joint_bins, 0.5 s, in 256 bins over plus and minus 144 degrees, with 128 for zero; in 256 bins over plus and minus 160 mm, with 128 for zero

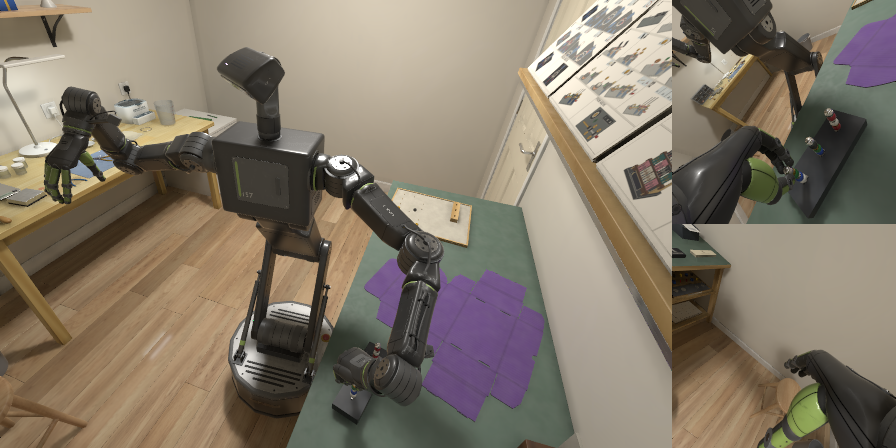R joints -26 68 82 129 93 -110 18, 256 -440 342, 0 0 -100, 100 0 0, 96, tips 15 -12 123, 21 106 124, 4 106 125, -13 107 122, -28 104 102. L joints 73 52 -79 60 113 -103 -122, 455 365 96, 0 0 -100, 67 74 0, 6, tips 15 -37 124, 24 -59 125, 6 -57 125, -10 -43 56, -22 -42 51. Torso joints 450. Base. Camera 850 362 835, -79 -15 -60, -23 97 6

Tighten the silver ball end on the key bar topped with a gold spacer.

128 128 128 128 128 128 128 255 128 128 128 128 128 128 128 128 128 128 128 128 128 128 128 124 140 130 141 134 150 157 34 127 137 130 129 120 130 128 123 129 128 128 128 128 128 128 128 128 128 128
